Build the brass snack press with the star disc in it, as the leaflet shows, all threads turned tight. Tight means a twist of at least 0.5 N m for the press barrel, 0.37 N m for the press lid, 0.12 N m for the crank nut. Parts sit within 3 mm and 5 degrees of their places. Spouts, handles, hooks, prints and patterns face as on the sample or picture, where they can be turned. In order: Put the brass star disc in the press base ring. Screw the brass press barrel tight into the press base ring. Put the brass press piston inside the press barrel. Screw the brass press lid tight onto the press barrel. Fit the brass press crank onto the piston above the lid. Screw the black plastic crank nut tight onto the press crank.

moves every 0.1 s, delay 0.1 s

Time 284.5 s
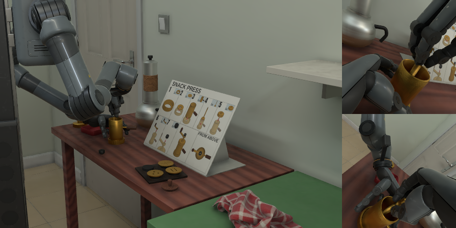C516 R443623693500599516452486587008t517533623i525558624m506557625r486542557e435583581 L442644695553547430421499439090t517506624i528400625m506400625r487459566e324573720

Rt500490500m500513500r500498507
Rr500499505
Rr500500504
hold
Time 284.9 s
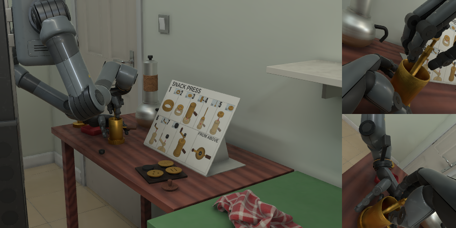C516 R443623693500599516452486587034t517522623i526572624m506573625r487540565e435584581 L441644695553547430421499439090t517506624i528400625m506400625r487459566e324573720

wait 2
R500497500
R500492500
R500484499
R500474499
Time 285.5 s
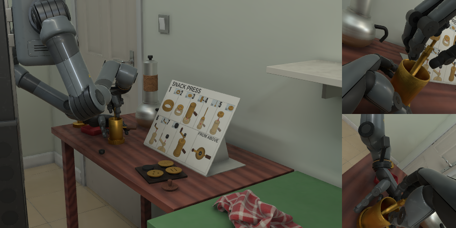C516 R443622693500599516452486587034t517522623i526572624m506573625r487540566e435583581 L441644695553547430421499439090t517506624i528400625m506400625r487459566e324573720

R502464503
R505459509498498499500
R509461517497497499500e524494529
R515466526496495500500e528491539
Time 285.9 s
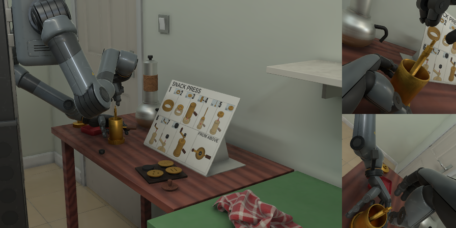C516 R444608694501599515451487586034t517522623i526572624m506573625r487540566e441582583 L441644695553547430421499439090t517506624i528400625m506400625r487459566e324573720

R518472530496494500500
R518476529496495499500
R514482522497496499500
R508488514498497500500
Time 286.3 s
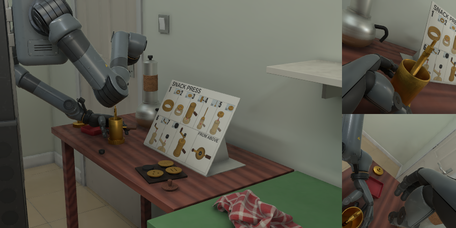C516 R451595706500600509445493583034t517522623i526572624m506573625r487540566e452576600 L442644695553547430421499439090t517506624i528400625m506400625r487459566e324573720

R504494507
hold
R501499500
R500500500
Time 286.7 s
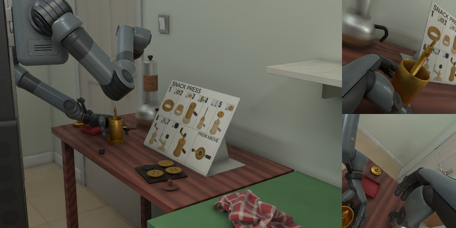C516 R454591710500600507443494582034t517522623i526572624m506573625r487540566e456574606 L441644695553547430421499439090t517506624i528400625m506400625r487459566e324573720

hold
L500500499
L501500499 B500500502
R499500501 B499500503
R499500502500499500500 L502500500 B499500505
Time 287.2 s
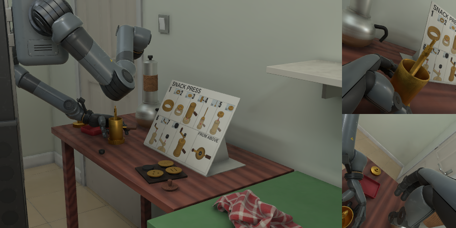C516 R453591710500600507442494582034t517522623i526572624m506573625r487540566e456574606 L442644695554547430421499439090t517506624i528400625m506400625r487459566e324573720

R498499502 L502499499 B499500507
R498500502500499500500 L503499499500501500500 B498500509
R498500503 L504500498 B497500511
R498500502500499500500 L504501497500502500500 B497500512
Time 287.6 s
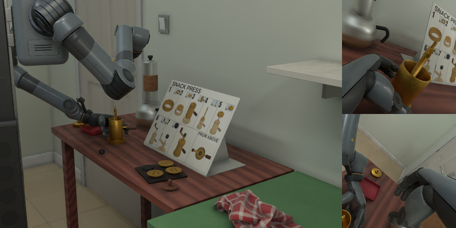C516 R451592713500600507440494580034t517522623i526572624m506573625r487540566e456573608 L441644696554547430421499438090t517506624i528400625m506400625r487459566e323573719

R498499501 L505500496500502500500 B498500513
R498500501 L507500496500502500500 B497500514
R499500502 L509499495500503500500 B497500515
R499500502500499500500 L508500495500503500500 B496500517
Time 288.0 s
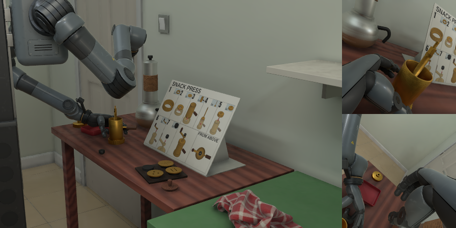C516 R446591716499600507436494577034t517522623i526572624m506573625r487540566e456573612 L441644696555547431422499437090t517506624i528400625m506400625r487459566e321575718

L508500495500503500500 B496500518
R498500501 L509500494500503500500 B496500519
R498500501 L510499493500503500500 B496500520
R499500501 L511500493500504500500 B495500521
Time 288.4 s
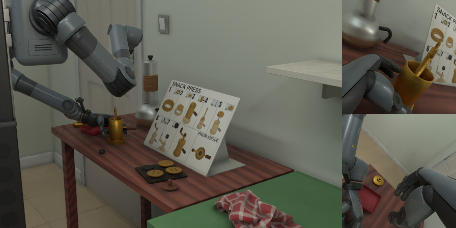C516 R440591720499600507431494572034t517522623i526572624m506573625r487540566e457573617 L440644697556547431423499437090t517506624i528400625m506400625r487459566e319577716

R499500501500499500500 L511500493500504500500 B495500522
R498499501 L511500492500504500500 B495500522
R498499501 L512499492500504500500 B495500523
R499500501 L513500492500504500500 B495500524
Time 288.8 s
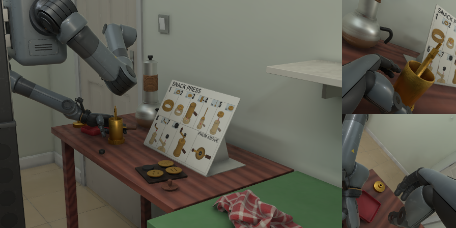C516 R432591725498600507426494566034t517522623i526572624m506573625r487540566e456573624 L440644698556547432423499436090t517506624i528400625m506400625r487459566e316580714

L513500491500505500500 B495500524
L513500491500505500500 B495500525
R499500500 L513500492501505500500 B494500525
L513500490500505500500 B494500525
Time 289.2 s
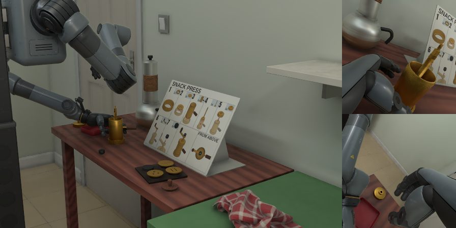C516 R425591728498600507421494562034t517522623i526572624m506573625r487540566e456573628 L440644698556547432423499436090t517506624i528400625m506400625r487459566e315582713

R499500500 L513499490500505500500 B494500525
L513499490500505500500 B495500525
L514500491500504500500 B495500525
L514500491500504500500 B495500524
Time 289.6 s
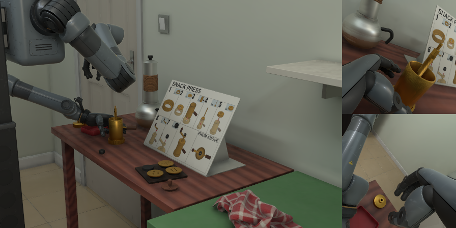C516 R416591731497600507417494556034t517522623i526572624m506573625r487540566e455573634 L439644698557547432423500436090t517506624i528400625m506400625r487459566e313584712

L514500490500505500500 B495500524
R501499499 L513500490500505500500 B495500523
L513500491500505500500 B495500523
L513499491500505500500 B495500522
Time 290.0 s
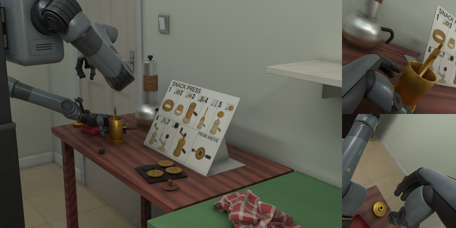C516 R407591733497600507413494549034t517522623i526572624m506573625r487540566e453573640 L439644698557546432423500436090t517506624i528400625m506400625r487459566e313586711

R501500499 L512500491500504500500 B495500521
L512500492500504500500 B495500520
R501500499 L511500491500504500500 B496500519
R501500499 L510499492501504500500 B496500518
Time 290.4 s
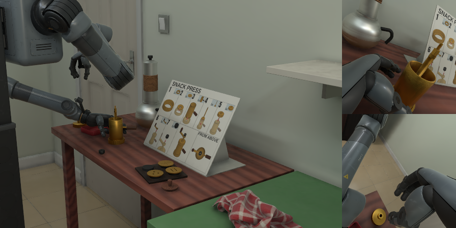C516 R401591734496600506410494544034t517522623i526572624m506573625r487540566e452573643 L440644698556546432423500436090t517506624i528400625m506400625r487459566e312587710

R502500500500501500500 L510500492500504500500 B496500517
R502500499 L510500493500504500500 B497500516
R502500499 L509500494500503500500 B497500514
R502500499 L508500494500503500500 B497500513
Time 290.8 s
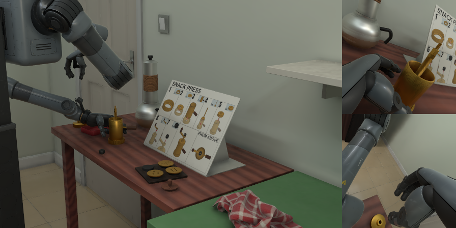C516 R396591734496600506409494540034t517522623i526572624m506573625r487540566e451573646 L440644697556547431423500437090t517506624i528400625m506400625r487459566e312587710

R502500499500501500500 L508500493500503500500 B497500511
R502500499 L507499494500503500500 B498500510
R503500499 L506500495500502501500 B498500508
L505500496500502501500 B499500507
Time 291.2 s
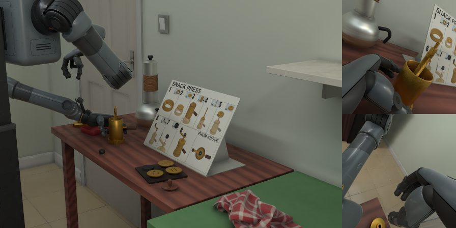C516 R393591735496600506408494538034t517522623i526572624m506573625r487540566e451573648 L440644696555547431422499437090t517506624i528400625m506400625r487459566e313587710

R502500499500501500500 L504500496500502500500 B499500505
R503500499 L503500497 B499500503
R503500499500501500500 L503500497500501500500
R502500499 L502499497
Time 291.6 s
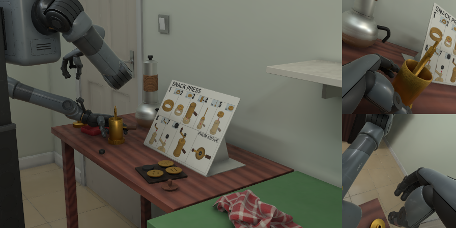C516 R393591734496600506408494538034t517522623i526572624m506573625r487540566e451573648 L441644696555547430422499438090t517506624i528400625m506400625r487459566e313587710

R502500499
R502500499500501500500 L501500499500501500500
hold
hold
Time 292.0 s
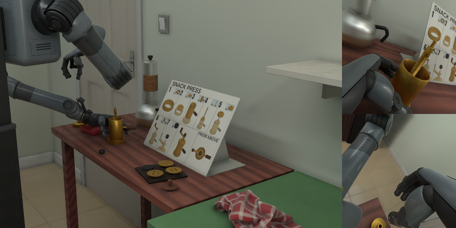C516 R394591734496600506408494539034t517522623i526572624m506573625r487540566e451573647 L441644695554547430421499439090t517506624i528400625m506400625r487459566e314587711

hold
hold
R500506502t500494500i501506500m500505500
R500514506499499500500t500488500i501511500m500511500
R500527512499498499500t500484500i501515500m500515500
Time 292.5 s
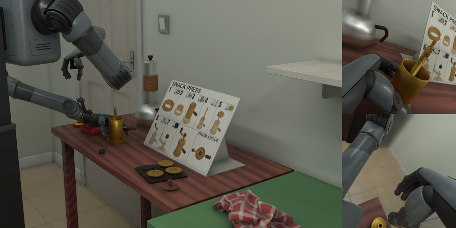C516 R394593734496600506408494539041t517518624i526576624m506576625r487540566e451574647 L441644695553547430421499439090t517506624i528400625m506400625r487459566e314587711

R499537517499497499500t500483500i502516500m500517500
R500545520498497498500t500485500i501514500m500515500
R499549521498496498500i501509500e495492518
R500550522499496499500e494490521
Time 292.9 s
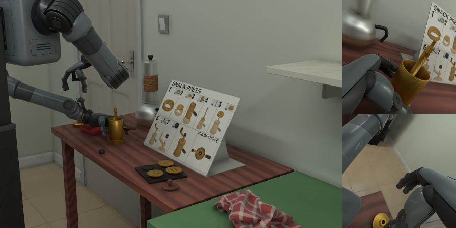C516 R394610742498600503406497535081t517498624i528595625m506596625r487540566e448573651 L441644695553547430421499439090t517506624i528400625m506400625r487459566e314587711

R501550522499497499500
R500547521499497499500
R499542518499497499500
R499530513499498499500
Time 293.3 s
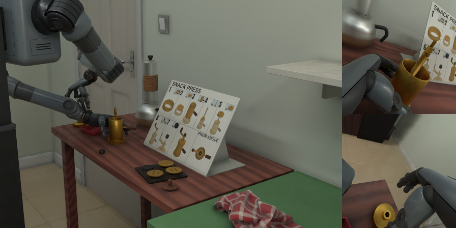C516 R394631751499600500405499530086t517496624i528598624m506598625r487540566e442570661 L441644695553547430421499439090t517506624i528400625m506400625r487459566e314587711

R500518509
R500508504
hold
hold
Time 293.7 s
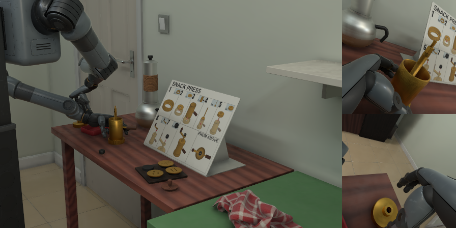C516 R394638754500600499404500529086t517496624i528598624m506598625r487540566e436568666 L441644695553547430421499439090t517506624i528400625m506400625r487459566e314587711

R500500500
R500501500i500499500 Lt500499500i500502500m500503500
R500507500t500505501i500497501m500498500 Lt500496500i500504500m500505500
R500514500t500501500i500499500m500499500e497497505 L500500499m500505500
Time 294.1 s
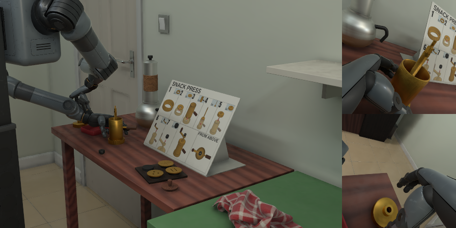C516 R394639754500600500404500529084t517497624i528597625m506598625r487540566e435568666 L441644695553547430421499439086t517504624i528402625m506403625r487459566e314587711

R500522500t500503501i500498501m500499500e497493509 Lt500497500i500503500m500505500
R500526500t500499500i500501500e495491512 Lt500497500i500504500m500505500
R500522500e493493510 Lt500497500m500505500
R500514500500500499500e494496506 Lt500497500i500503500m500505500
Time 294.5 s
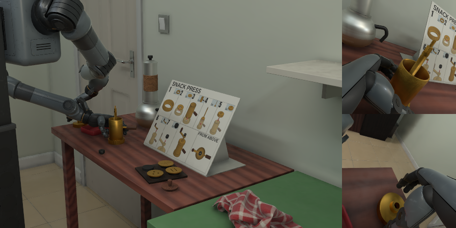C516 R394648754500600499404500529082t517498624i528596625m506597625r487540566e434566669 L441644695553547430421499439077t517501624i528406625m506408625r487459566e314587711

R499506500 Lt500497500i500503500m500505500
R500502499 Li500503500m500505500
Lt500497500i500503500m500505500
Li500503500m500505500
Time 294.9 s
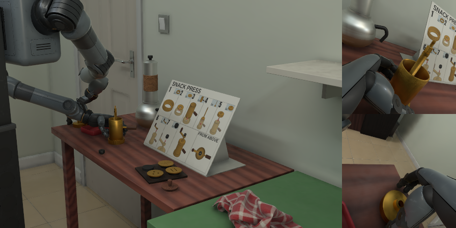C516 R394650754501600499404501529083t517497624i528597625m506597625r487540566e432565671 L441644695553547430421499439068t517497624i528410625m506415625r487459566e314587711

R500500500 Lt500498500i500503500m500505500
Lt500498500i500504500m500505500
Lt500498500m500499500
L500500499t500497500i500504500m500499500
Li500504500
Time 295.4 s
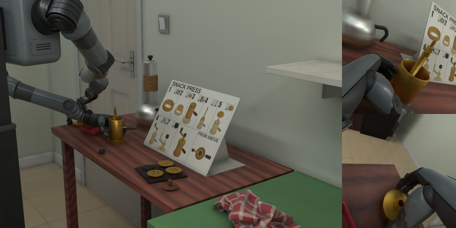C516 R394650754501600499404501529083t517497624i528597625m506597625r487540566e432565671 L441644695553547430421499439061t517494624i527415625m506418625r487459566e315587711

Lt500497500i500504500
Lt500497500i500504500
Li500505500
Ri500498500m500498500 Lt500497500i500499500
Rt500503500i500496500m500495500 Li500499500
Lt500494499i500505499m500504499
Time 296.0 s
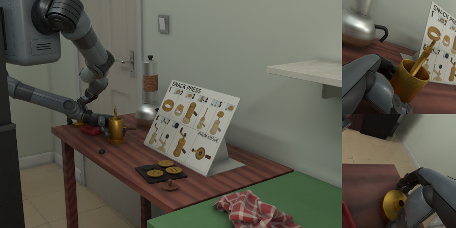C516 R394650754501600499404501529082t517497624i528596625m506596625r487540566e432565671 L442644695553547430421499439056t517490624i527419625m506417625r487459566e315587711

Ri500497500m500495500 Lt501478497i499513498m500512497r500500498
Rt500502500i500496500m500495500 Lt502463491i498521496m500519495r500500497
Rm500495500 Lt503459489i498522496m500521495r500500497
Rt500502500i500496500m500495500 Lt504458487i498524495m500523494r500500497
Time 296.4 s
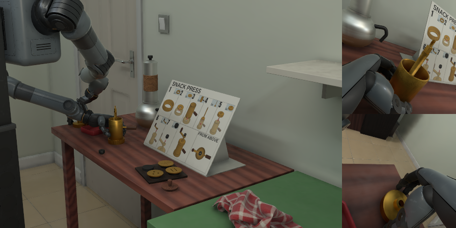C516 R394650754501600499404501529073t517501624i528591625m506590625r487540566e432565671 L442644694553547430421499439051t517487624i527421624m506419624r487459565e315587710

Ri500497500m500495500 Lt504458487i498524495r500500497
Rt500502500i500496500m500495500 Lr500500497
Ri500496500m500495500 Lr500500497
Ri500496500m500501500
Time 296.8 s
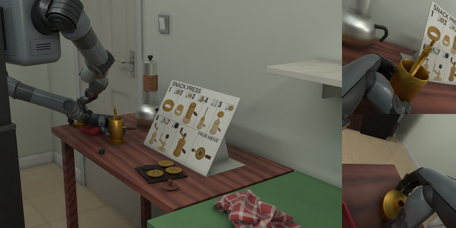C516 R394650753501600499404501529066t517503624i527587625m506584625r487540566e432565671 L442644694554547430421499439050t517487624i526421625m506420624r487459561e315587710

Rt500497500i500496500m500501500 Lr500499497
Ri500496500 L500500501500500499500
Ri500501500m500499500
Rt500505500i500499500m500497499 Lr500499499
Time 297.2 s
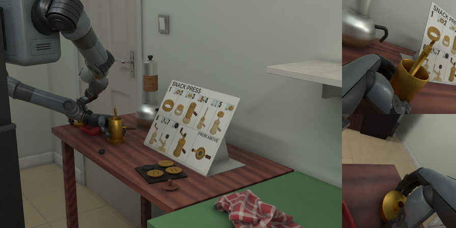C516 R394650753501600499404501529066t517500624i527582625m506584625r487540566e432565671 L442644694554546430421500439050t517487624i526421625m506420624r487458557e315587710

Rt500511500i500497499m500495499r500500497
Rt500513500i500494499m500494499
Rr500500497
Rt500512500i499493500m500492499r500500497
hold
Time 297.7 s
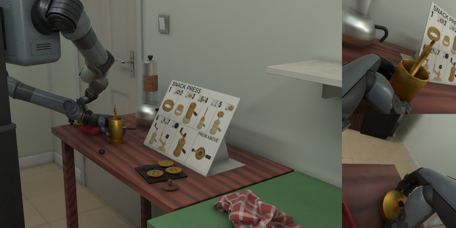C516 R394650753501600499404501529061t517504624i527582624m506582624r487540563e432565671 L442644694554546430421500439050t517487624i526421625m506420624r486458557e315587711

Rt501512500r500500497
Rr500500497
hold
Rr500501498
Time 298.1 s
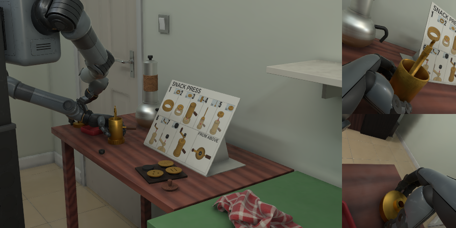C516 R394650753501600499404501529061t517504624i527581625m506581624r487541559e432565671 L442644694554546430421500439050t517487624i526422625m506420624r486458557e315587711

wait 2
R500499500r500501499
R500494500e508496501
R500486500e516492501
R501472499500499501500e525491497
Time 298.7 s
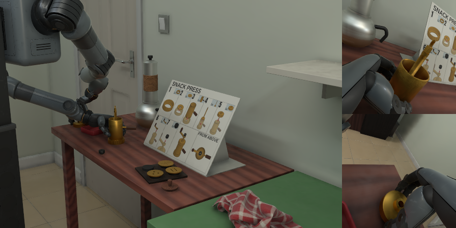C516 R395649753501600499404501529061t517504624i527581625m506581624r487542557e433564671 L442644694554546430421500439050t517487624i526421625m506420624r486458556e315587711

R502460497
R505452493500497500500
R509449488500495500500
R515452483499494500500
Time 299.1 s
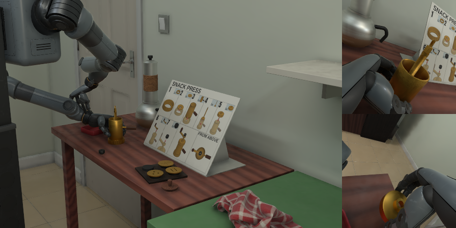C516 R395634752501600500404501527061t517504624i527581625m506581624r486542557e445560669 L442644694554546430421500439050t517487624i526422625m506420624r486458556e315587711

R519455479499492500500
R522459474499490500500e532484483
R525464469499488500500e531484480
R529470466499486500500e528486477
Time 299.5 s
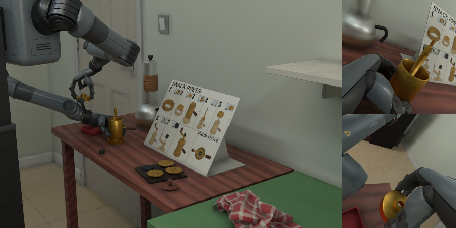C516 R403614743501600500401501516061t517504624i527581625m506581624r486542557e460554662 L442644694554546430421500439050t517487624i526422625m506420624r486458556e315587711

R531474464499486501500e525488475
R532477463499486501500e524488473
R532479462499485500500
R532480461499485500500
